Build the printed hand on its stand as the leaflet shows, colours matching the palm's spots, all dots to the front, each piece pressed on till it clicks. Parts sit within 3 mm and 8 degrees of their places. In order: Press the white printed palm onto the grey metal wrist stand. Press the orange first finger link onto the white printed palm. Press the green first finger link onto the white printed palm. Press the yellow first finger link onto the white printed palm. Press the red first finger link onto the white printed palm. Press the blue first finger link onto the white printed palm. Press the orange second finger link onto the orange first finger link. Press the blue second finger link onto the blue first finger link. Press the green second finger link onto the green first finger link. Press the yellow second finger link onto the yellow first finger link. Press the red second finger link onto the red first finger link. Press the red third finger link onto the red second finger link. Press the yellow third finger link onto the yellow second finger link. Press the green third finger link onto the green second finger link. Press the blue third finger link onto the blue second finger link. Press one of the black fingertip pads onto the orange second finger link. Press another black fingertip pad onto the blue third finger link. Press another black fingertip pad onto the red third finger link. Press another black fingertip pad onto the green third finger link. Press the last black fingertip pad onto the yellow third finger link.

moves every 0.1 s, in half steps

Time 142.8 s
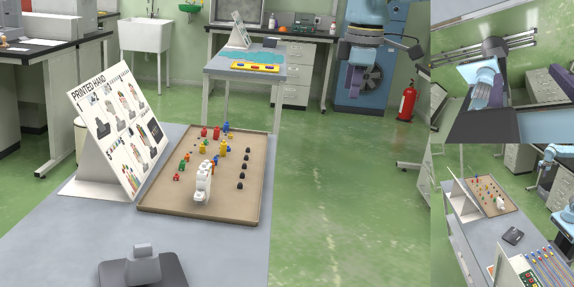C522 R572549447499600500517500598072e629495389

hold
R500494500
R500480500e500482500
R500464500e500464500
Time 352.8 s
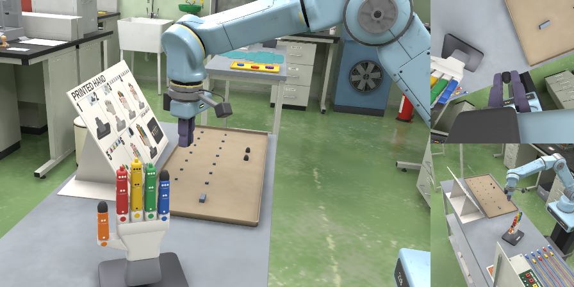C522 R491578448499600500539500592013e567509425

R454456398500454500500
R453458396500454500500
R454462398500454500500
R453466396498452501500
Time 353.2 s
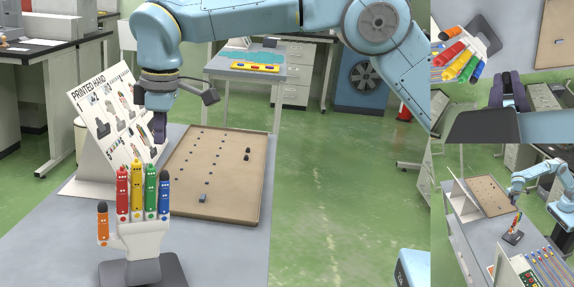C522 R481568426500600500504500600013e561512417

R454472398498454501500
R457480405500460500500
R466490427500470500500
R478498455500480500500
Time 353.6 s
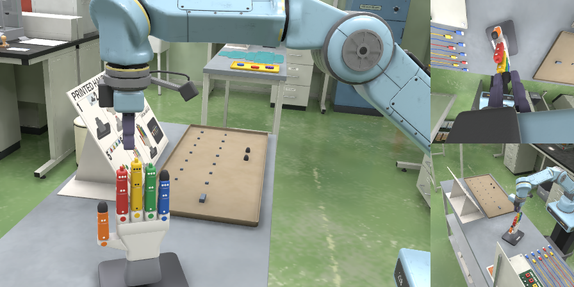C522 R472563406500600500474500597013e553522408

R491498480
R497500493
R500500500498500501500
hold
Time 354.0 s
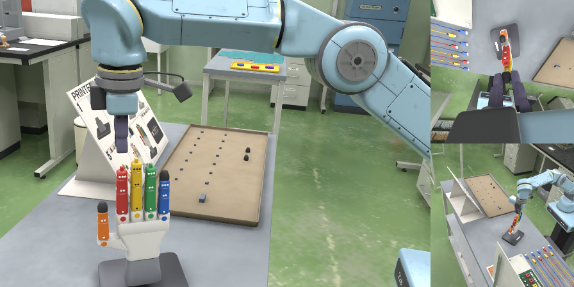C522 R471563403499600500470500595014e551524406

hold
R500520500497500499500
R500540500495498498500
R498534501
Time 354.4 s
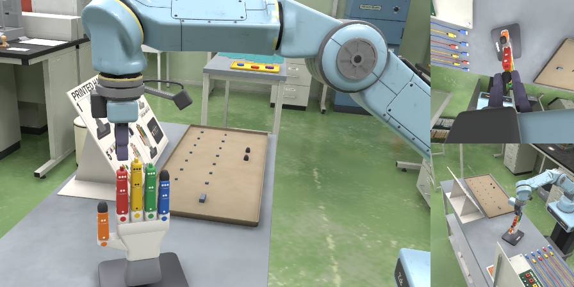C522 R471568403500600498469502595014e551524407

R500514500
R501506497
R500510500
R498516501
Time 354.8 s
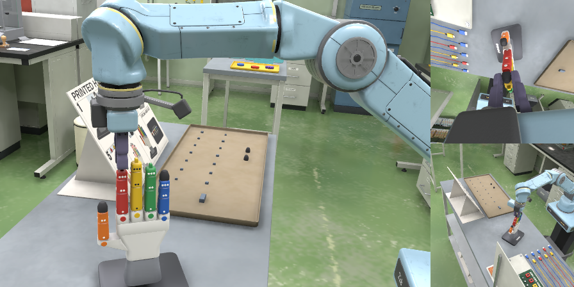C522 R470571403500600497469503595014e551524408

R500518500
R500518500
R500524500
R500524500
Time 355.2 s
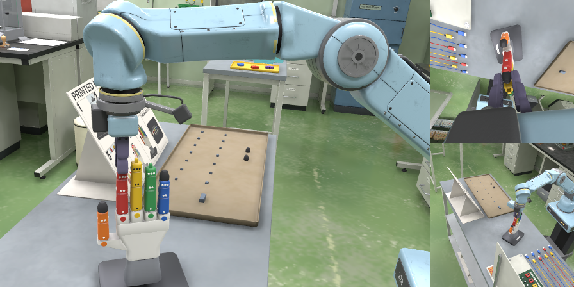C522 R471572403499600498469502595014e551523408

R500522500
R500508500
R500496500
R500492500
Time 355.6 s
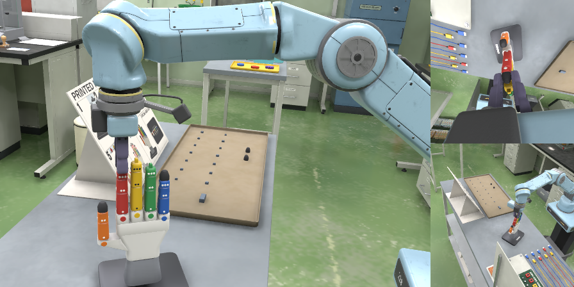C522 R470572403500600497469503595014e551524408

hold
hold
R500492500498500501510
hold
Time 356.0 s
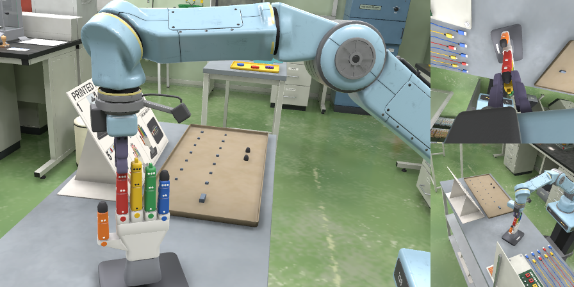C522 R470571403500600497469503595017e551524408

hold
hold
hold
R501500497
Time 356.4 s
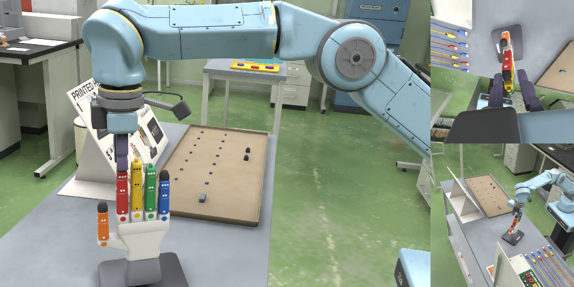C522 R470571403500600496469503595024e551524408

R500496496
R501488497
R502480504
R513476529
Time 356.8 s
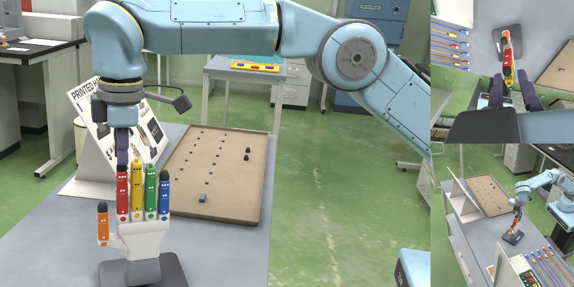C522 R471568403500600497469503595024e551523408

R524480561500502500500
R536500589500510500500
R542526602502518499500
R543538605501528497500
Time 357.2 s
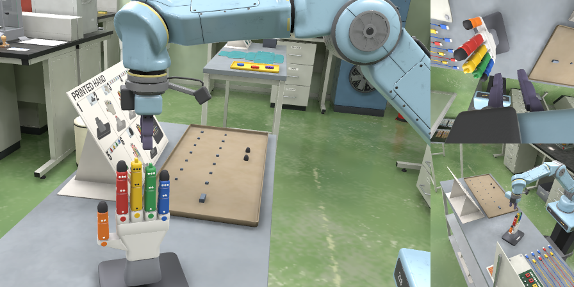C522 R479570423500600497479503598024e558515417

R543538605499536498500
R543542605502540499500
R543542605502542499500
R543542605502544499500
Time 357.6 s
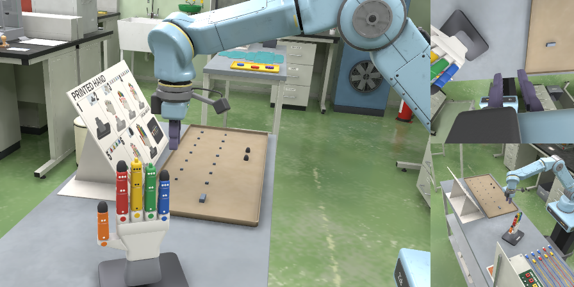C522 R489579447500600497510503599024e564511426

R543542605502546499500
R543544605502546499500
R542546606501544497500
R543544605501544497500
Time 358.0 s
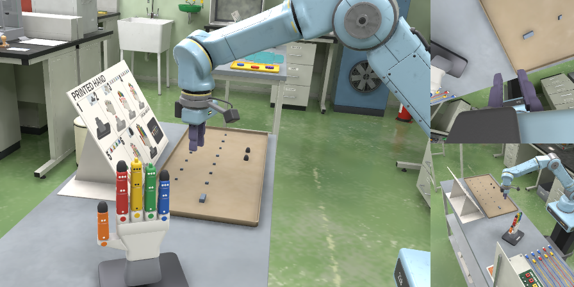C522 R498589470501600498543502590024e566512435

R543544605502546499500
R543544605502546499500
R543544605502546499500
R543544605502546499500
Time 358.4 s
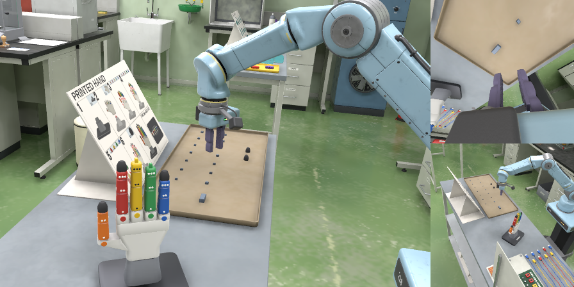C522 R508599493500600499572501569024e566517446

R543544604502546499500
R541544604500546500500
R543542605500546500500
R544542607502546499500
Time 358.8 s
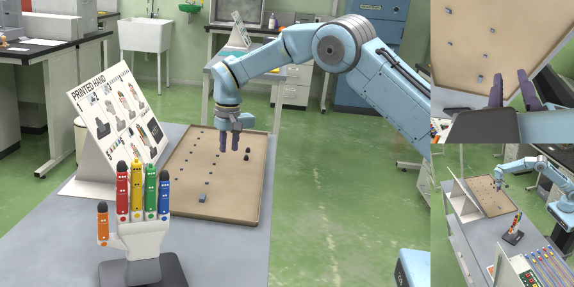C522 R518608517500600499592500539024e566526458

R543540604502546499500
R543540605502546499500
R545538609502546499500
R543534604503544501500
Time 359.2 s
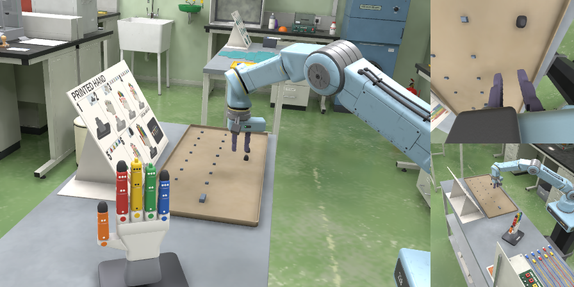C522 R527616540501600499600499505024e568541473

R539530596503542501500
R531522572500532500500
R518514547500520500500
R507504521
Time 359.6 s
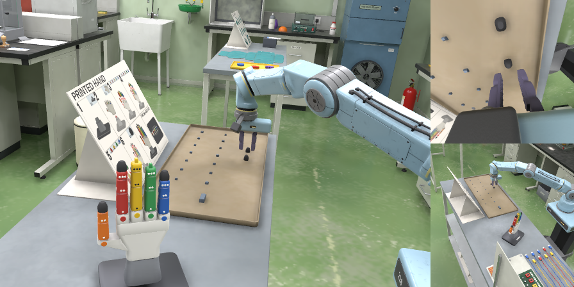C522 R533620554501600500599499484024e572556484

R502500506
R500500500
hold
R500502500500502500500
R500518500500500500500
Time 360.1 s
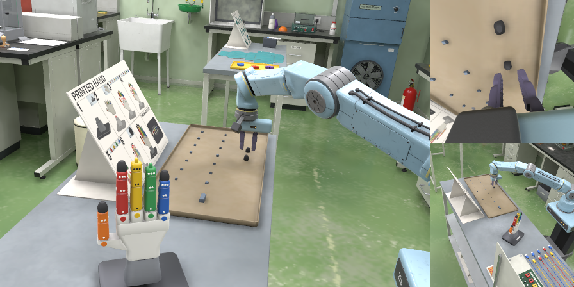C522 R533621555500600500599500484024e572557484

R500536500
R502538499
R502530499
R504516498
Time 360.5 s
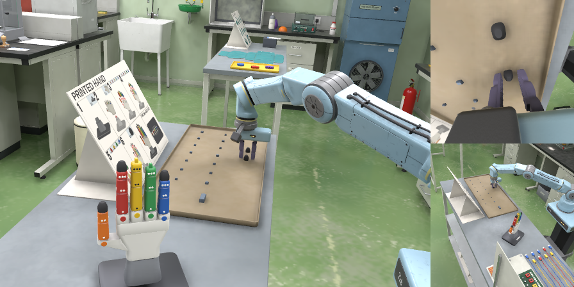C522 R534628554500600500599500484024e572560485

R504508498
R504500498
R502500499500500500476
hold
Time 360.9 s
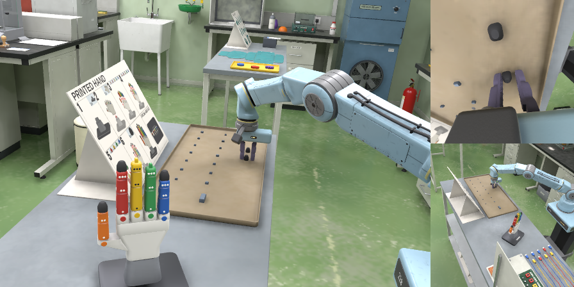C522 R534629554500600500599500484015e572559485

hold
hold
hold
hold
R501500502
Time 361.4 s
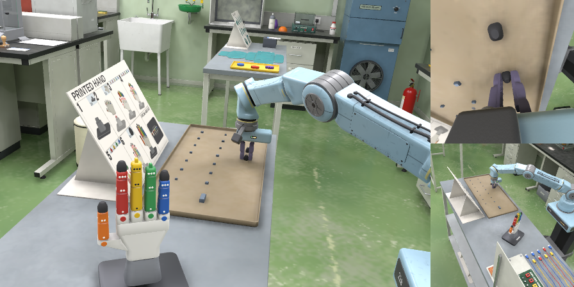C522 R534629554500600500599500484013e572559485

R501492502
R498482494
R488470466500502500500
R476464434500506500500
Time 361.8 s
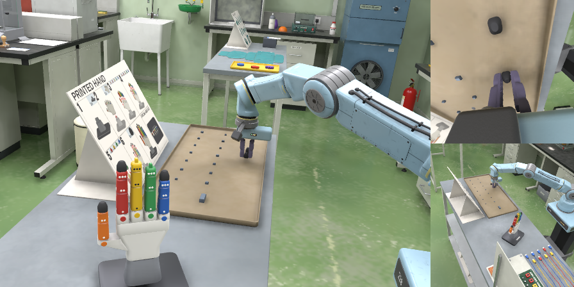C522 R533625551500600500599500484013e571554482

R466456412500512500500
R466452406500518500500
R464450402500520500500
R463448400499520498500
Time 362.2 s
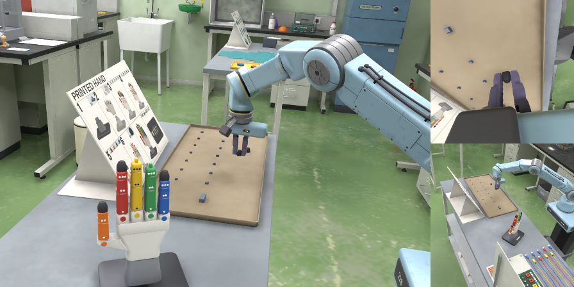C522 R526615531499600500596501472013e565536466

R463448400499522498500
R462448403500522500500
R463448405500522500500
R462448403499522498500
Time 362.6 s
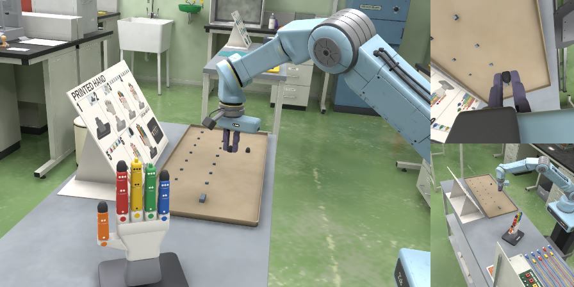C522 R518604509499600500590501456013e562523448

R463448400499524498500
R464448402500524500500
R463448405500522500500
R463450405500522500500
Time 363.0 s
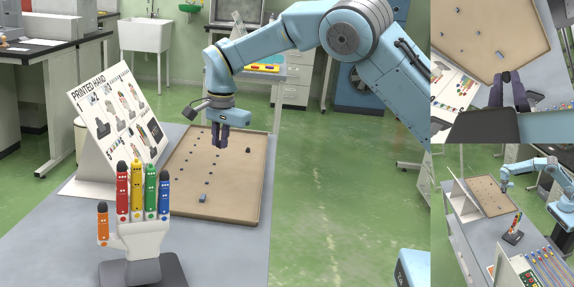C522 R509592487500600500580500440013e562515432

R462452403500522500500
R463452400500524500500
R464452402500524500500
R462454403500522500500
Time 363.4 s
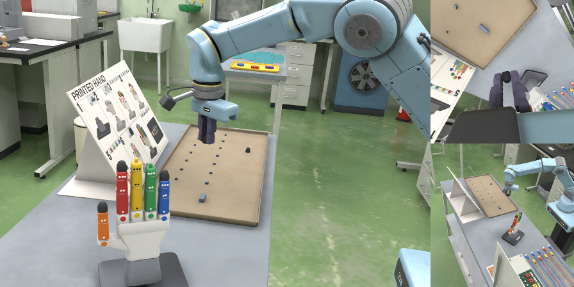C522 R501581466499600500568501427013e563510417

R462456401500522500500
R463456398500524500500
R463458398500524500500
R462462397500524500500
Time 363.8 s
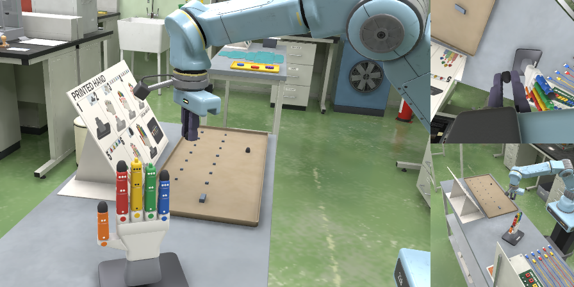C522 R493571443499600500554500416013e564510404

R460466397500522500500
R462470397500522500500
R463476398500522500500
R464484407500520500500
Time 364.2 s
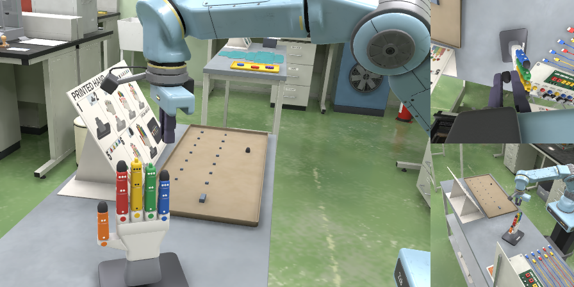C522 R484564420500600500538500408013e561513394

R473492433500516500500
R484496457501510502500
R494498481
R499500494
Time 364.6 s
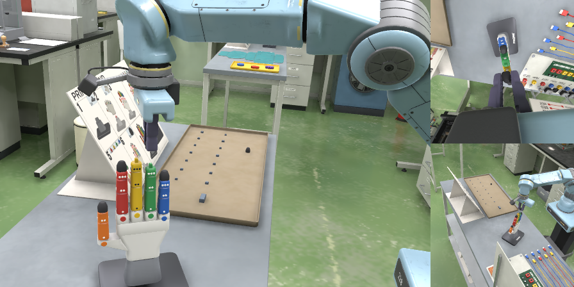C522 R480563410499600501530501405013e559516389

hold
hold
R500510500493500499500
R500520500488500497500
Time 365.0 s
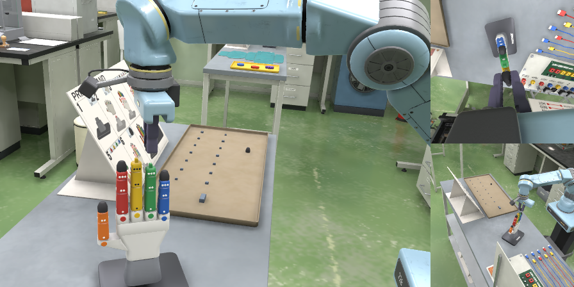C522 R480565410500600497531497405013e559516390

R499524503
R500522500
R501516497
R500510500
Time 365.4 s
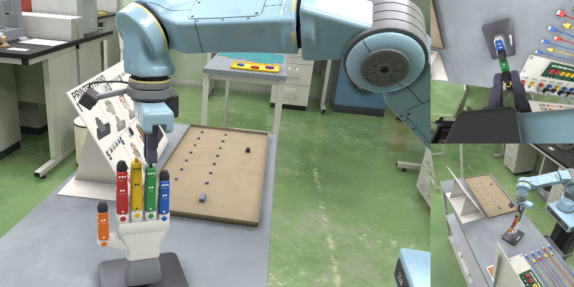C522 R480569410500600495531495405014e558517390

R500508500
R500510500
R500514500
R500518500
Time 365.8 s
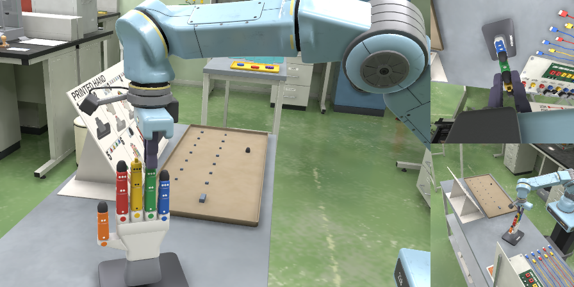C522 R480571410500600495531495405014e558517390

R500518500
R500522500
R499524498
R499522498
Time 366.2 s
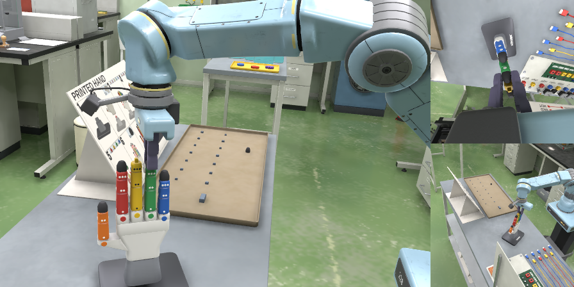C522 R480571410499600495531495405014e558517390

R499508498
R498496501
R500494500
hold
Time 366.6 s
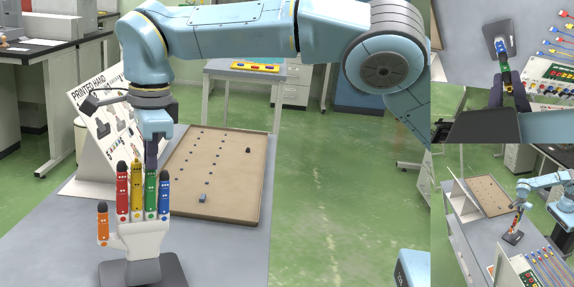C522 R480571410501600495531495405014e558518390

hold
R500492500500500500510
hold
hold
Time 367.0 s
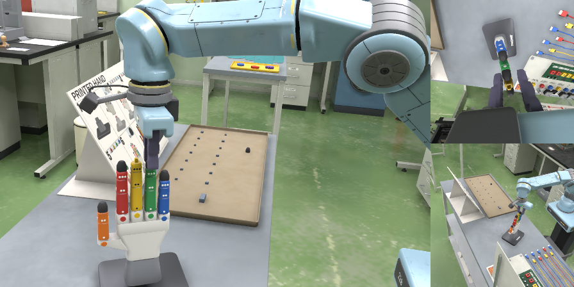C522 R480570410500600496531496405024e558517390

hold
hold
R499500503
R498496505
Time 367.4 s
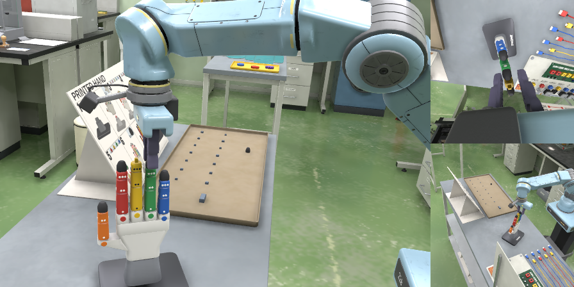C522 R480570410500600495531495405024e558517390

R500490504
R503484512
R515488544
R527496582500498500500
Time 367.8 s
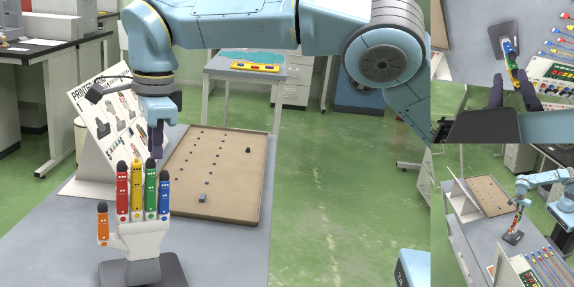C522 R482568417501600495531496405024e559516393

R537506606500492500500
R539516610502486499500
R539522612504482500500
R538524614504480500500
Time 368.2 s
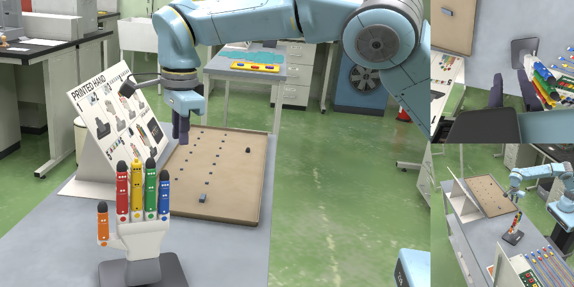C522 R491572442501600498541498409024e561512403

R539524612506480499500
R540526613506478499500
R539528610506478498500
R538530614506476498500
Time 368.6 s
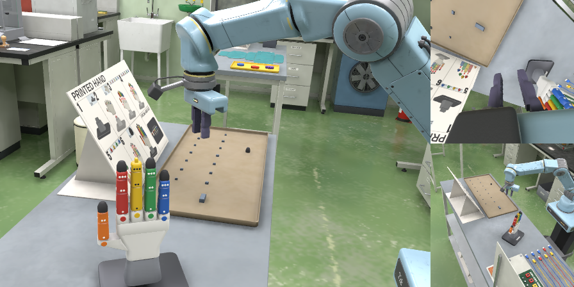C522 R500577467502600502556501417024e562512415

R538532612506476498500
R539532612506476499500
R539534612506476499500
R539534610506478498500
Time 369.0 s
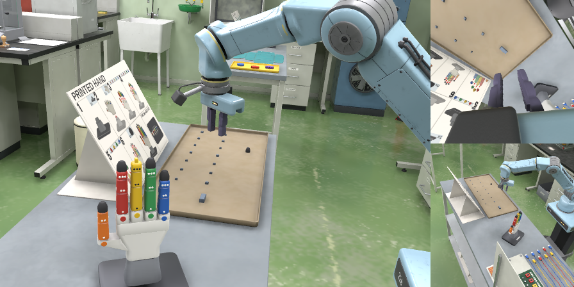C522 R508585491502600507571504430024e561514428

R537534610506478498500
R538536608506476498500
R538536608506476498500
R539538610507476497500
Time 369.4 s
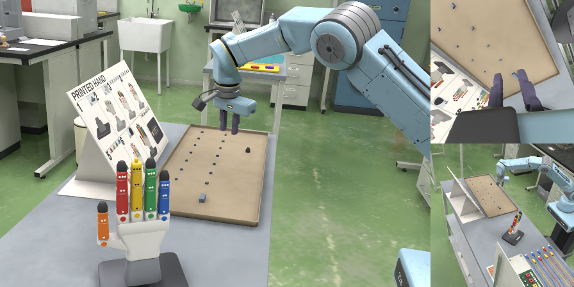C522 R517593516502599512583505444024e562521444

R539540610507476495500
R538542608507476495500
R537544606506476498500
R537546606506478498500
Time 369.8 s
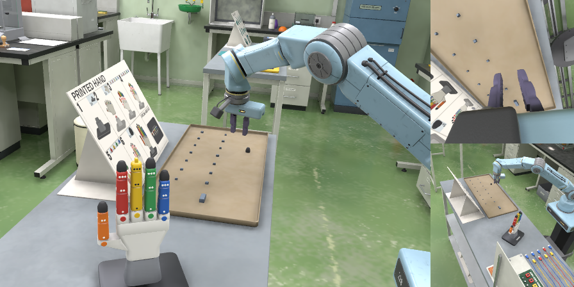C522 R525602540503599517592504460024e564532461

R537548606507478495500
R534552605507476495500
R532556595505478496500
R530558585505480496500
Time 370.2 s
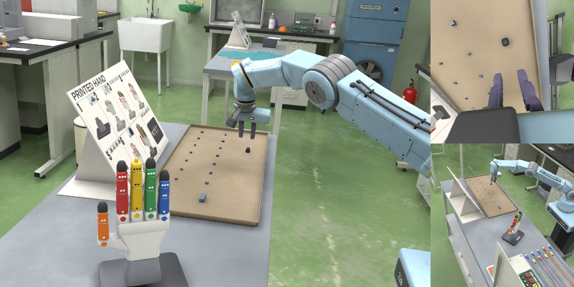C522 R533614562504598521597501477024e569549479

R519548559506484498500
R510536533504490498500
R501516513
hold
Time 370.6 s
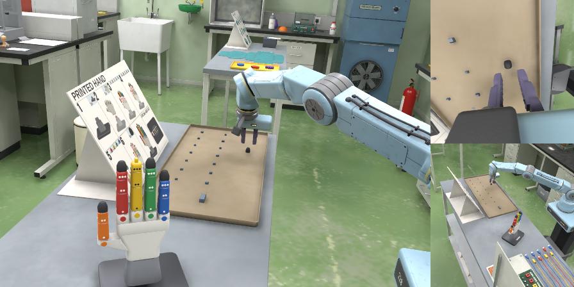C522 R535620569504597523599500484024e572561486

hold
hold
R502518504500496500500
R503536507500492500500
R506540508500494500500
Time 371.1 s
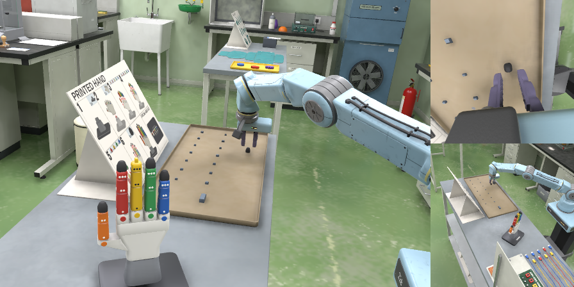C522 R536624569504597524599500486024e573563487

R503530507
R503516503
R503508501
R502500499
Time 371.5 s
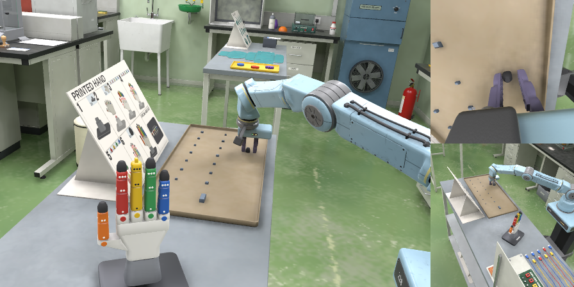C522 R537628570503597524599500487024e573566488

R504500498500500500476
hold
hold
hold
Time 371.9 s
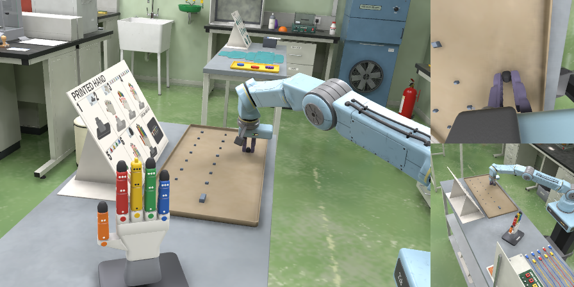C522 R537628570503597524599500487014e573565487

hold
hold
R500498500
R500490500
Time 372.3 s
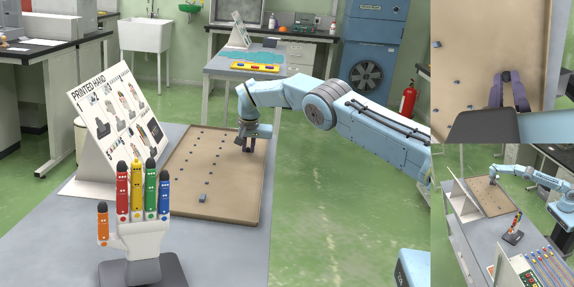C522 R537628570503597524599500487013e573565487

R498480496
R487474469500494500500
R475468437497488499500
R468460411497482497500
